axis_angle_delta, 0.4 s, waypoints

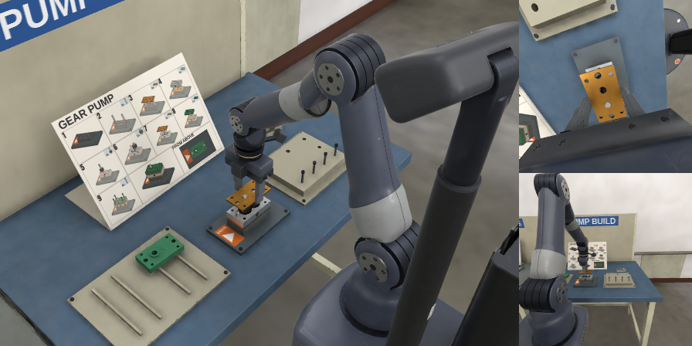R 459 -23 113, 0 0 -100, -100 -3 0, 56. Base. Camera -222 700 1081, 49 -55 -67, -74 -68 2

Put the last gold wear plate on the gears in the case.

position: 0.0 0.0 -2.6; gripper: 4.6
base: 0.0 0.0 0.0
